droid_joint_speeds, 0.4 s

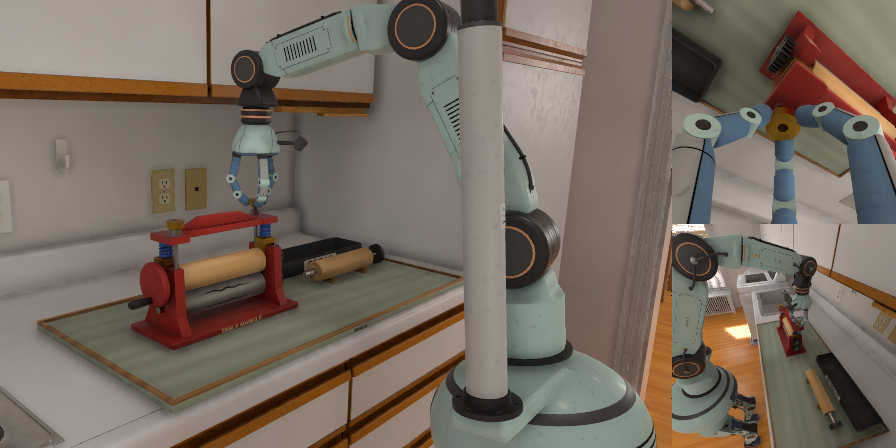R joints -11 16 84 -1 73 -85, 490 97 229, -1 0 -100, -12 99 0, 22, tips 0 -20 146, 16 10 146, -16 10 146. Torso joints 292. Base. Camera -379 868 426, 63 -75 -21, -76 -65 4

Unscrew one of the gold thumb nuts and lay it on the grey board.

[0.00, 0.00, 0.00, 0.00, 0.01, -2.09, 0.95, 0.000, 0.000, 0.000, 0.000, 0.000, 0.000, 0.000, 0.000, 0.000, 0.000, 0.000, 0.000, 0.000]
